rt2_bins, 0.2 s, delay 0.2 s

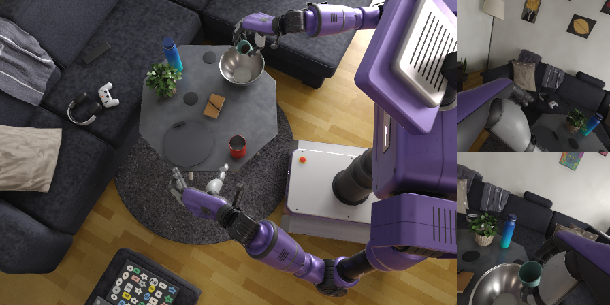R 665 -542 680, 29 14 -95, 84 -52 19, 60, tips 26 39 217, 36 124 219, 7 125 219, -21 118 213, -48 122 191. L 738 180 882, 19 -79 -58, -97 -25 2, 168, tips 26 18 216, 37 -182 218, 7 -183 219, -22 -184 213, -49 -181 180. Camera 496 531 2266, 10 -30 -95, -99 -16 -5

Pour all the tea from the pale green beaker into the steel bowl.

0 128 128 128 128 128 128 186 128 128 128 128 128 128 128 128 128 128 128 128 128 128 128 128 128 128 128 128 128 0 128 128 128 128 128 128 128 128 128 128 128 128 128 128 128
